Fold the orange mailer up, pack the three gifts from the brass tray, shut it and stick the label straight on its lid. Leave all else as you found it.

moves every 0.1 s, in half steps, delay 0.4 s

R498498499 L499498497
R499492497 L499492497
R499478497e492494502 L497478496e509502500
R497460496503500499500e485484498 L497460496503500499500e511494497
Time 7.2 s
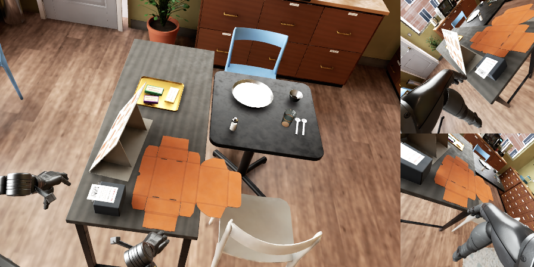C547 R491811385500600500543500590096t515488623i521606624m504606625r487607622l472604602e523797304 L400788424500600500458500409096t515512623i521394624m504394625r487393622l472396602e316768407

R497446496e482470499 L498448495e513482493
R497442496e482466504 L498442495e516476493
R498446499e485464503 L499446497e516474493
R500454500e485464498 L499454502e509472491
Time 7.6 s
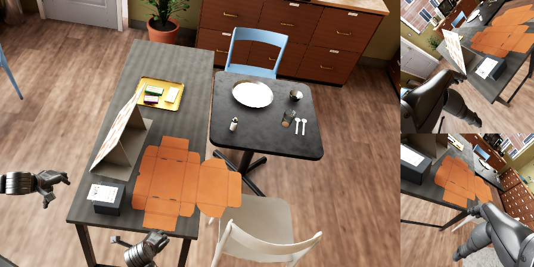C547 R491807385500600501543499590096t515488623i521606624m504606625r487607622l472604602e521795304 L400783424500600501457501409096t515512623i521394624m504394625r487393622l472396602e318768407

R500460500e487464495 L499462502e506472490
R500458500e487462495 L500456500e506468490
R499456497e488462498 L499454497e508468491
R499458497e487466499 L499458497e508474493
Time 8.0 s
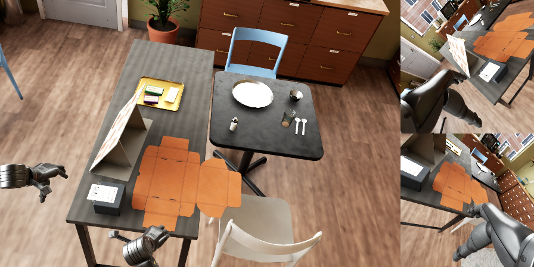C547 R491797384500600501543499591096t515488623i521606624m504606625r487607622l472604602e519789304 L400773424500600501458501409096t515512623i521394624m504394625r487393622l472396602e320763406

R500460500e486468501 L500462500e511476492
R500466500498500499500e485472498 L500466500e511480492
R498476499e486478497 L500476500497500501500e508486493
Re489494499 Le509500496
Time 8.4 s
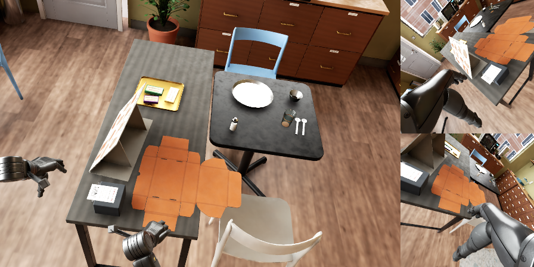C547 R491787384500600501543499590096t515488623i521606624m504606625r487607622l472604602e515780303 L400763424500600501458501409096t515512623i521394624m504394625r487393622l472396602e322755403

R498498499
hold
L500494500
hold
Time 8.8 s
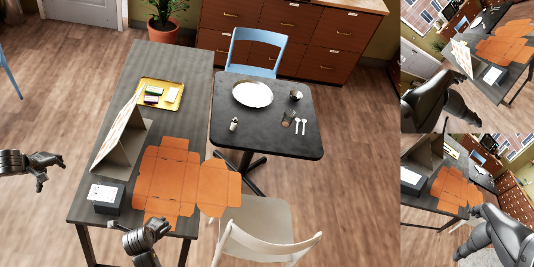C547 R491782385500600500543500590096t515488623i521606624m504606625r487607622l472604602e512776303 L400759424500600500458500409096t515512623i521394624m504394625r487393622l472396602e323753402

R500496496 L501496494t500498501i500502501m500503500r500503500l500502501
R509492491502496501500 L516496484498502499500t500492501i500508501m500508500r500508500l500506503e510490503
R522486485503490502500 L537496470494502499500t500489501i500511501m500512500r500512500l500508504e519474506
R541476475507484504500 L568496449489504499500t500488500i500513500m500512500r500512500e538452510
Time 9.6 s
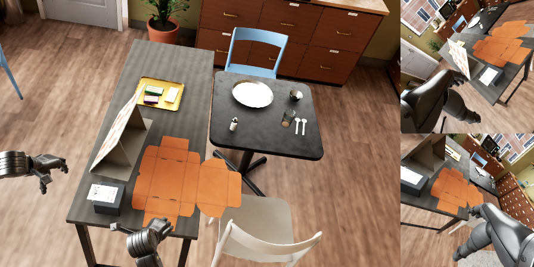C547 R496780382499600503537498593096t515488623i521606624m504606625r487607622l472604602e515775298 L408759419501600495456496410080t515501624i521406625m504405625r488405622l472403606e328748403

R554470469510478503500 L588498433483506497500t500491500i500503500m500502500r500505500l500510500
R539476476507482504500 L565498449488504498500t499500500i500502500m500502500r500502500l499500500
R523484483503488502500 L539498467492502498500t500497500i500505500m500505500r500504500l500504500
R507490492 L515498486t500499500i500501500m500501500
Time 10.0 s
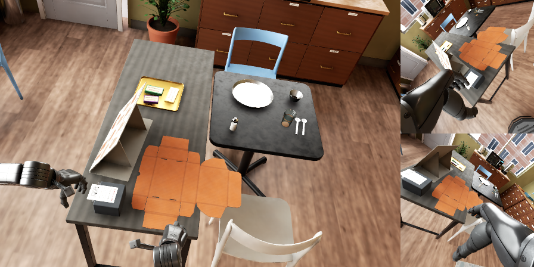C547 R509774374495599509519492598096t515488623i521606624m504606625r487607622l472604602e519772283 L429759402501598482452485414053t515487624i521419625m504418625r488418622l473415610e346739404

R499494497 Lt501487498i500506499m500503499l500504500
Lt500499500i500502500m500502500l500500499
Lt500496500i500504500m500503500l499500500
Lt499505501i500499501l500500499
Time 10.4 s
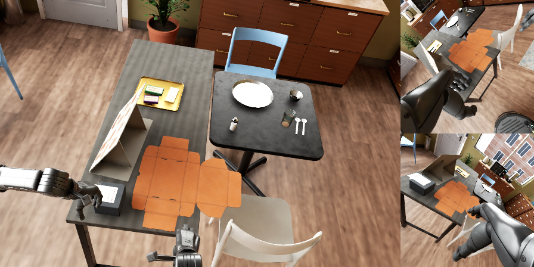C547 R515771371492599512510488599096t515488623i521606624m504606625r487607622l472604602e520770277 L440759394501597476450480416049t515485624i521421626m504421625r488422622l473419609e356739403

Lt500503500i500499500l500501500
R497496498 L497496498
R495496497 L495494497
Lm500499500
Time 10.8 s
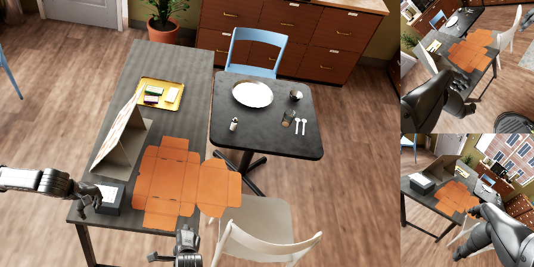C547 R515771371493599512510489599096t515488623i521606624m504606625r487607622l472604602e520770277 L440759394502597476450480416041t515480624i521425625m504423625r488423622l472420609e356739403

hold
hold
hold
B501503498
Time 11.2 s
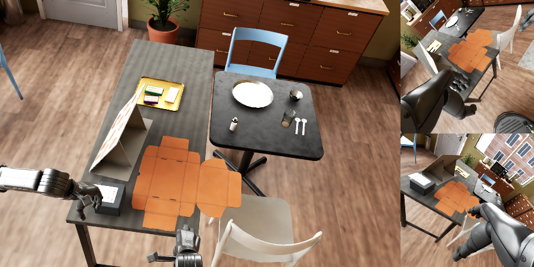C547 R515771371493599512510489599096t515488623i521606624m504606625r487607622l472604602e520770277 L440758394502597476450480416045t515484624i521423625m504423625r488423622l472421609e356739403

B503510495
R495496502 B505517491
B506524487
B508531483
L496498500 B510538480
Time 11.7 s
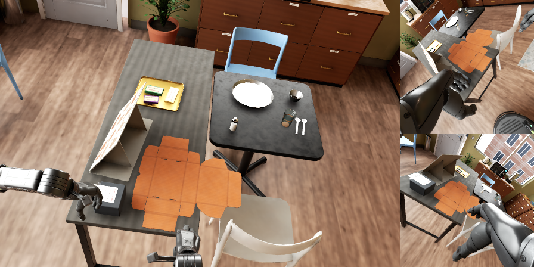C547 R515771370492599512511488599096t515488623i521606624m504606625r487607622l472604602e519770277 L440758394501597476449480416045t515484624i521423625m504423625r488423622l472421609e356739404

B513544477
B514549474
B515553471
B517558469
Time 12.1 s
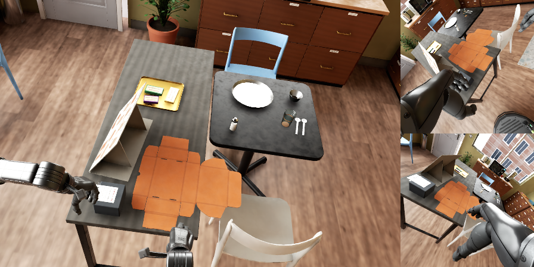C547 R508771373493599513515488598096t515488623i521606624m504606625r487607622l472604602e508770280 L434758400500597476446480419045t515484624i521423625m504423625r488423622l472421609e350739414

B518562467
B519566465
B520568463
B521570462
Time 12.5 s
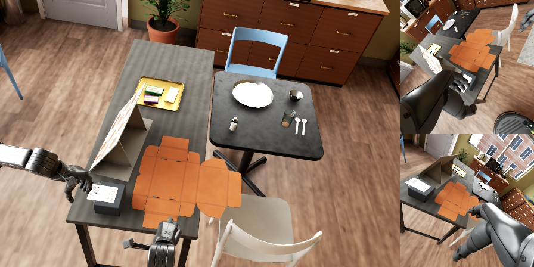C547 R497771379494599513523488597096t515488623i521606624m504606625r487607622l472604602e490770286 L426758412498597476439480423045t515484624i521423625m504423625r488423622l472421609e344739432

B521571462
B521570462
B522572461
B521571461
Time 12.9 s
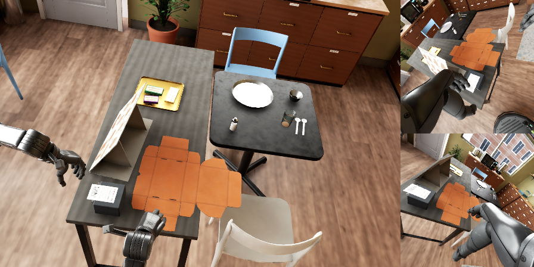C547 R483771387496599514534488593096t515488623i521606624m504606625r487607622l472604602e466770295 L416758427496597476431480430045t515484624i521423625m504423625r488423622l472421609e337739456

B520569463
B520566465
B519563466
B518560467
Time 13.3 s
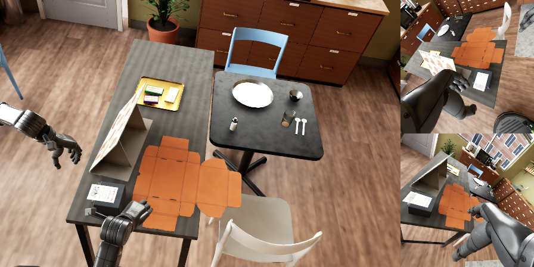C547 R472771395497599514543488590096t515488623i521606624m504606625r487607622l472604602e449770304 L409758442493597477425480437045t515484624i521423625m504423625r488423622l472421609e334739475

B516555470
B514550474
B512545476
B511540478
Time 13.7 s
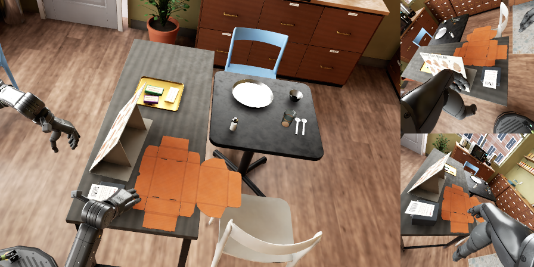C547 R460771407499599514553489584096t515488623i521606624m504606625r487607622l472604602e423770321 L403758461491597478418480447045t515484624i521423625m504423625r488423622l472421609e332739506

B509533482
B507526486
B505520490
B504513493
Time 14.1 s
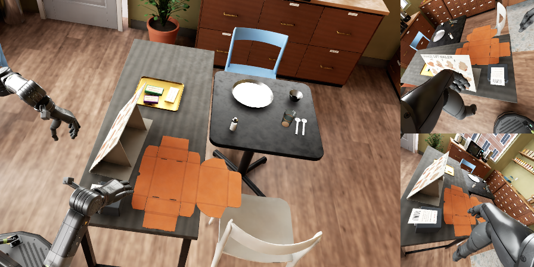C547 R453771415500599514559489580096t515488623i521606624m504606625r487607622l472604602e410770332 L400758473489597478414480453045t515484624i521423625m504423625r488423622l472421609e332739523

hold
B502504497
B505508493
B510516486
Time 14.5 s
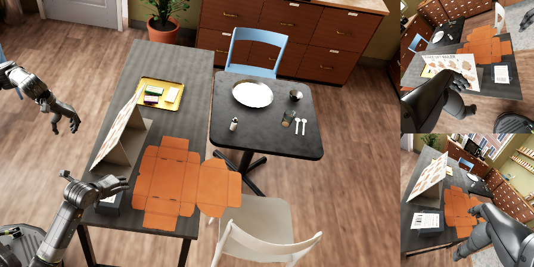C547 R450771419500599514561489578096t515488623i521606624m504606625r487607622l472604602e405770336 L399758479489597478413480455045t515484624i521423625m504423625r488423622l472421609e333739530

B515523481
B519530476
B523535471
B527541465
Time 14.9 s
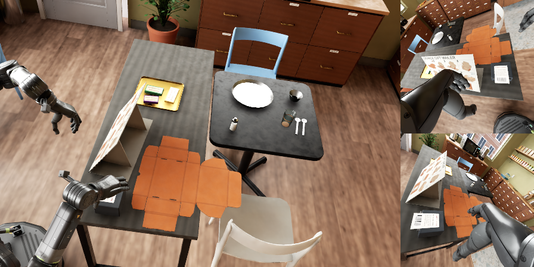C547 R450771419500599515563488577096t515488623i521606624m504606625r487607622l472604602e403770339 L400758479488597480412480457045t515484624i521423625m504423625r488423622l472421609e335739534

B530545461
B532549458
B535553455
B538556452
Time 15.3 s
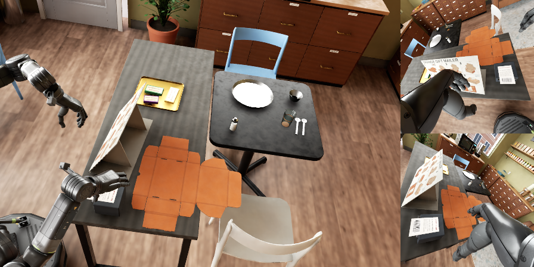C547 R449771425502599514569488571096t515488623i521606624m504606625r487607622l472604602e396770349 L405758490487597480408480465045t515484624i521423625m504423625r488423622l472421609e345739549

B540558450
B541560448
B541561448
B542561448
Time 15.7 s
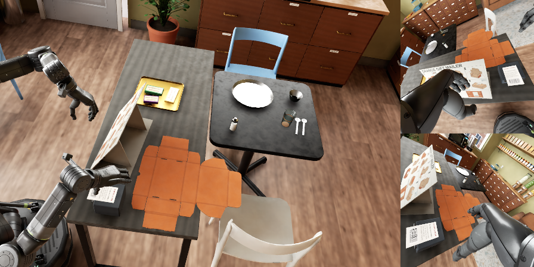C547 R450771432504599514578488562096t515488623i521606624m504606625r487607622l472604602e387770363 L414758502484597482405480477045t515484624i521423625m504423625r488423622l472421609e362739568

B541560449
B540559449
B538555452
B537553454
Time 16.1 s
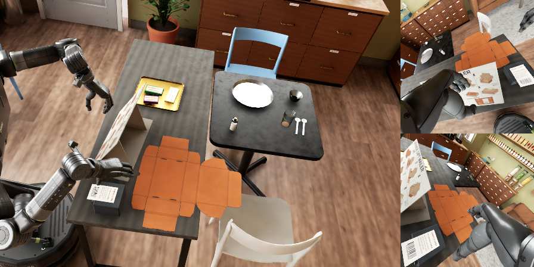C547 R451771439505599513585489551096t515488623i521606624m504606625r487607622l472604602e380770377 L425758513482597484403480490045t515484624i521423625m504423625r488423622l472421609e380739583

B534550457
B530546461
B526541466
B523536470
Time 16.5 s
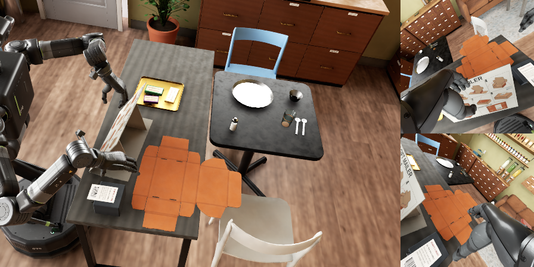C547 R455771447508599512593489536096t515488623i521606624m504606625r487607622l472604602e374770400 L441758525479597487402480506045t515484624i521423625m504423625r488423622l472421609e411739603

B519529475
B515523480
B511517486
B506510492
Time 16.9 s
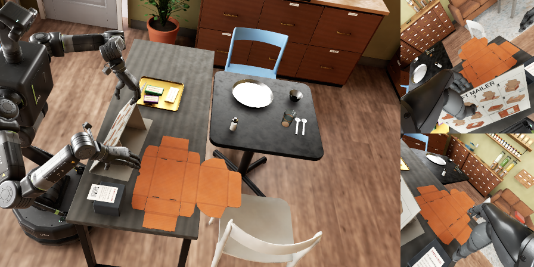C547 R457771453509599511596489526096t515488623i521606624m504606625r487607622l472604602e372770414 L452758532478597489403480516045t515484624i521423625m504423625r488423622l472421609e430739612

hold
hold
hold
hold
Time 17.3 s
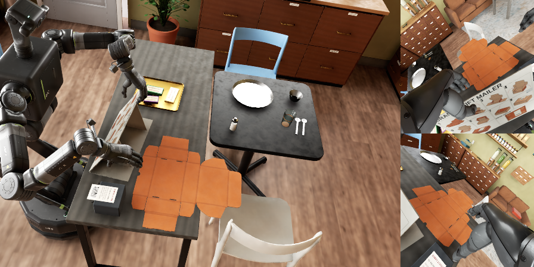C547 R459771455509599511597489522096t515488623i521606624m504606625r487607622l472604602e372770420 L457758534478597490404480521045t515484624i521423625m504423625r488423622l472421609e438739615

hold
hold
hold
hold
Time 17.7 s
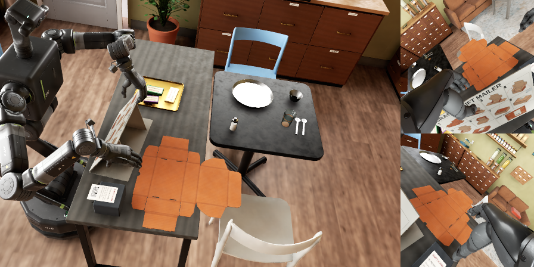C547 R458771454509599511597488522096t515488623i521606624m504606625r487607622l472604602e372770420 L456758533478597491404480521045t515484624i521423625m504423625r488423622l472421609e438739615

hold
hold
L502514501499500502500t500499500i500501500m500501500r500501500l500502500
L506532501500498504500t500495500i500505500m500505500r500505500l500506500
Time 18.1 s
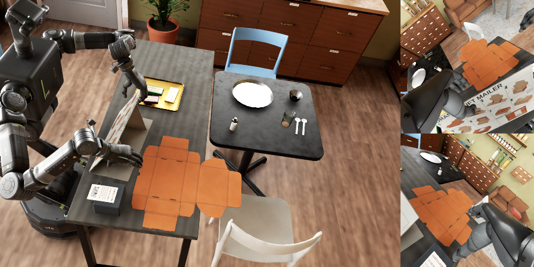C547 R459771455509599511597489522096t515488623i521606624m504606625r487607622l472604602e372770420 L457758533478597491404480521045t515484624i521423625m504423625r488423622l472421609e438739615

L510552499502498505500
L508564498501498507500i500505500m500505500r500505500l500506500
L497572498501498507500t500496500i500505500m500505500r500505500l500506500
L486570504i500505500m500505500r500505500l500505500
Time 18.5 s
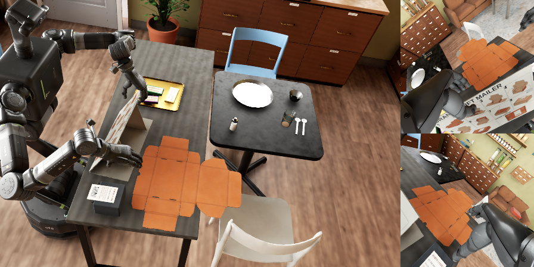C547 R459771455509599511597489522096t515488623i521606624m504606625r487607622l472604602e372770420 L457762533476597491404478520043t515482624i521425625m504424625r488424622l472423609e438741615

L482550504t500497500i500505500m500505500r500505500l500505500
L485528506t500496500i500505500m500505500r500505500l500505500
L491510504i500505500m500505500r500505500l500505500
Lt500496500i500505500m500505500r500505500l500505500
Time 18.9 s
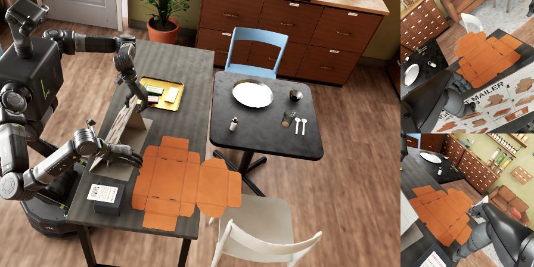C547 R459771455509599511597489522096t515488623i521606624m504606625r487607622l472604602e372770420 L458774532472596491405474519033t515478624i521430625m504430625r488430622l472430609e438747616

Lt500496500i500505500m500505500r500505500l500505500
L499498502t500496500i500505500m500505500r500505500l500505500
Lt500496500i500505500m500505500r500505500l500505500
L496498503t500496500i500505500m500505500r500505500l500505500
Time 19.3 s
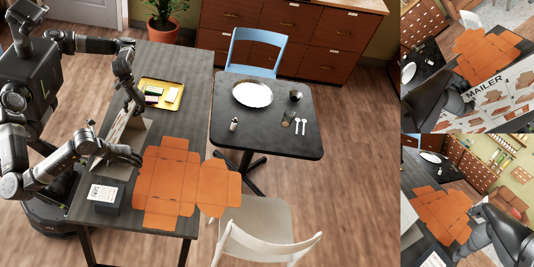C547 R459771455509599511597489522096t515488623i521606624m504606625r487607622l472604602e372770420 L455780533472596491405474519021t515474624i521437625m504437625r488437622l472437609e438752617

Lt500495500i500506500m500505500r500505500l501505500
Lt500495500i500506500m500505500r500505500l501504500
L499500502t500495500i500505500m500505500r500505500
Lt500495500l501500500
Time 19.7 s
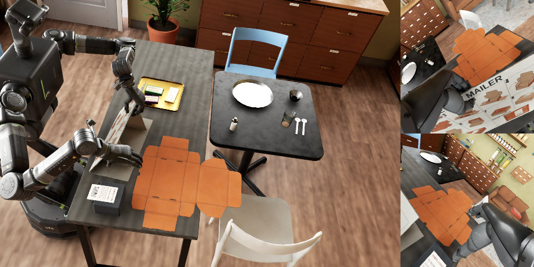C547 R459771455509599511597489522096t515488623i521606624m504606625r487607622l472604602e372770420 L455780533472596491405474519011t515469624i521443626m504443625r488443622l472443609e438752617

Lt499497500l500499500
L496498503t500492498i500506498m500501499r500505500l500501500
Lt501485494i499511496m500503498l500501500
Lt502479491i499514494m500505497r501504498
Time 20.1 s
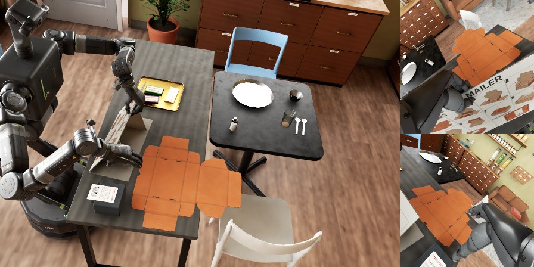C547 R459771455509599511597489522096t515488623i521606624m504606625r487607622l472604602e372770420 L455780533472596491405474519001t515464625i521448626m504448626r488448622l473446609e438752617

Lr501506497l500501500
Lt502478492i498513495m500506498
Lr501504498
L494496503m501505498r501505498l500501500
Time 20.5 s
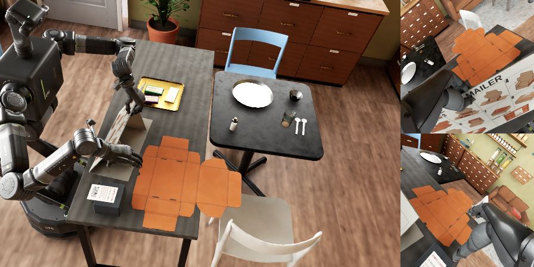C547 R459771455509599511597489522096t515488623i521606624m504606625r487607622l472604602e372770420 L455780533472596491405474519000t515463624i521449626m504449625r487450623l473446609e438752617

L491492504499500497500
L489490503
L489490503500500496500
L489490503
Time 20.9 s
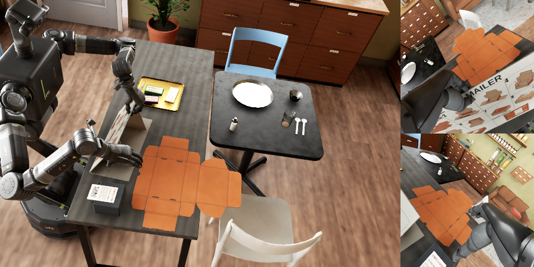C547 R459771455509599511597489522096t515488623i521606624m504606625r487607622l472604602e372770420 L455780533472596491405474519000t515463624i521450626m503450625r487450622l472447609e438752617

L491490504
L494494503499498497500
hold
hold
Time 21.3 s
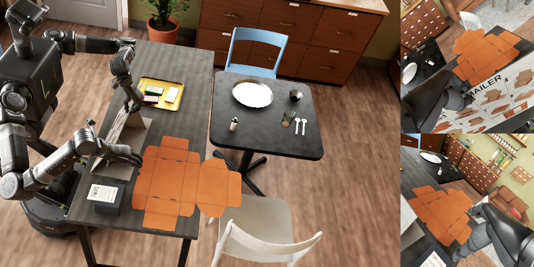C547 R459771455509599511597489522096t515488623i521606624m504606625r487607622l472604602e372770420 L453779533474596491405476519000t515463624i521450626m505450625r487451622l472448609e438752618

L489482508500500496500
L481462514498498492500
L484438537498492487500e495446534
L495424562499486486500e488430555
